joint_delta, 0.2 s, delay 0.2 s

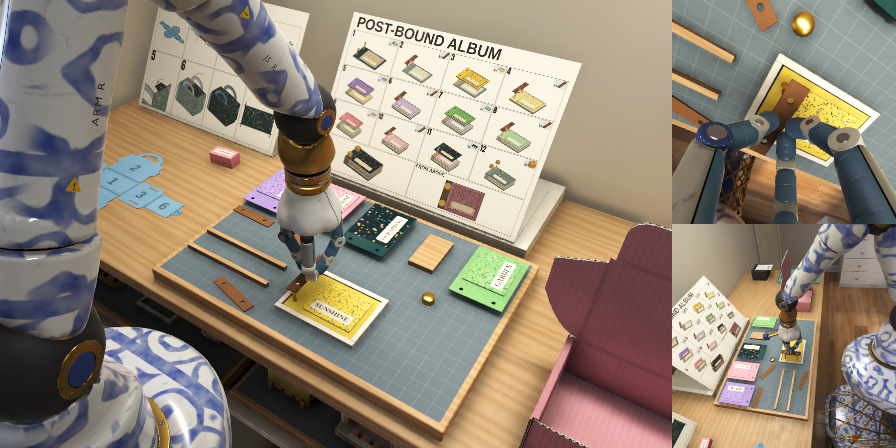R joints -11 24 -13 123 9 34 82, 440 -2 84, 1 -1 -100, -1 -100 1, 7, tips 0 -14 148, 5 7 146, -9 7 145. Torso joints 530. Base. Camera -47 -367 658, 65 43 -63, 55 -83 0

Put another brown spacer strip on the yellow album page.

R494504503504502492506494t500509496i495493496m504495497
